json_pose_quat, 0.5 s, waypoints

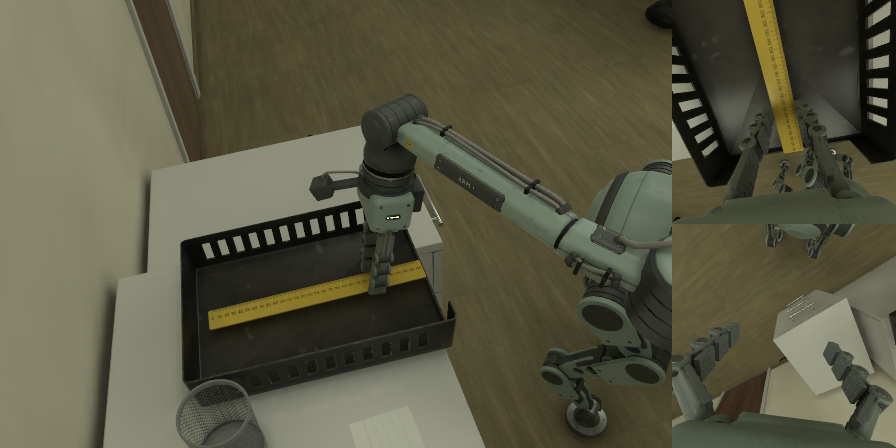R 541 -5 701, 0 0 -100, 0 100 0, 116. L 463 525 460, 13 12 -98, 71 -71 0, 33. Camera 126 994 1099, 47 -56 -68, -83 -55 -12
{"right": {"position": [0.541, -0.005, 0.701], "rotation": [0.001, 0.001, 1.000, 0.000], "gripper": 0.116}, "left": {"position": [0.463, 0.525, 0.460], "rotation": [0.033, -0.921, -0.380, -0.082], "gripper": 0.033}}

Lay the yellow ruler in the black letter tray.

{"right": {"position": [0.541, -0.004, 0.701]}, "left": {"position": [0.467, 0.530, 0.455], "gripper": 0.023}}
